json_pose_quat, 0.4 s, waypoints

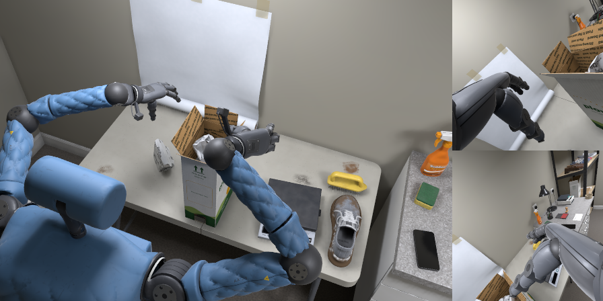R 453 -296 644, 73 42 -54, 43 -90 -12, 96, tips 17 -13 122, 29 106 124, 6 107 125, -18 107 121. L 643 70 426, 33 -9 -94, -83 44 -34, 91, tips 16 7 124, 29 -100 124, 6 -100 125, -17 -101 121. Camera -334 -511 1478, 62 22 -75, 37 -93 3
{"right": {"position": [0.453, -0.296, 0.644], "rotation": [0.158, -0.861, -0.165, -0.454], "gripper": 0.096, "thumb": [0.017, -0.013, 0.122], "index": [0.029, 0.106, 0.124], "middle": [0.006, 0.107, 0.125], "ring": [-0.018, 0.107, 0.121]}, "left": {"position": [0.643, 0.070, 0.426], "rotation": [0.120, -0.512, 0.841, -0.127], "gripper": 0.091, "thumb": [0.016, 0.007, 0.124], "index": [0.029, -0.100, 0.124], "middle": [0.006, -0.100, 0.125], "ring": [-0.017, -0.101, 0.121]}}

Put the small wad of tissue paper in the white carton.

{"right": {"position": [0.453, -0.296, 0.645], "rotation": [0.157, -0.861, -0.165, -0.455]}, "left": {"position": [0.661, 0.139, 0.286], "rotation": [0.190, -0.433, 0.858, -0.202], "thumb": [0.016, 0.008, 0.124], "index": [0.028, -0.101, 0.125], "middle": [0.006, -0.101, 0.125], "ring": [-0.017, -0.100, 0.121]}}
